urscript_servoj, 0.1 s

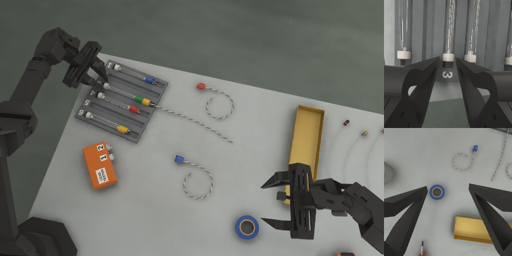R joints 50 2 103 30 52 118, 285 -76 1002, -3 57 -82, 99 13 6, 66. L joints -5 46 60 24 82 67, 585 436 847, -8 -42 -90, -98 22 -1, 26. Camera 130 64 1785, 36 7 -93, 19 -98 0
servoj([0.8767, 0.0377, 1.7908, 0.5168, 0.9064, 2.0577]) # right
rq_move(0) # right
servoj([-0.0952, 0.7970, 1.0558, 0.4262, 1.4386, 1.1648]) # left
rq_move(155) # left

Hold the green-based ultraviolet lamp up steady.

servoj([-0.0920, 0.8036, 1.0609, 0.4279, 1.4323, 1.1636]) # left
rq_move(153) # left
